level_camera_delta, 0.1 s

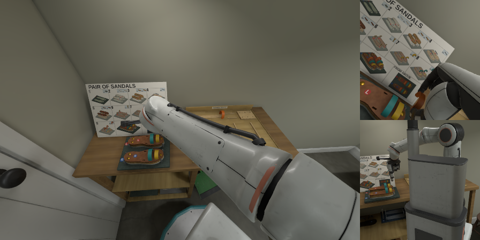R -91 470 401, -1 99 11, -7 -11 99, 26, tips 22 34 176, 21 98 178, 9 64 89, -14 60 79, -31 59 72. Base. Head 43 46. Camera 1386, 0 72 69, 100 0 0

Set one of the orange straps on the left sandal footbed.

R450503480499499500485t502522495i503480495m500500500r500500500l501500500 B500500500
